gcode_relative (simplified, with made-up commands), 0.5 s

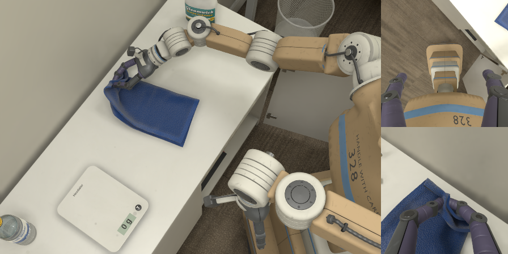R 623 -522 785, 85 10 -51, 2 -99 -16, 1, tips 0 -7 146, 0 10 147. L 362 -8 1111, -7 0 -100, 0 -100 0, 126, tips 0 75 146, 0 -74 147. Camera 490 146 1996, -5 -37 -93, -98 20 -3

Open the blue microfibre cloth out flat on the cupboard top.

T1 G91 G1 X-11.6 Y-17.0 Z-16.4 A7.7 B1.0 C-3.9 S0.0
T2 G91 G1 X0.0 Y-0.1 Z0.0
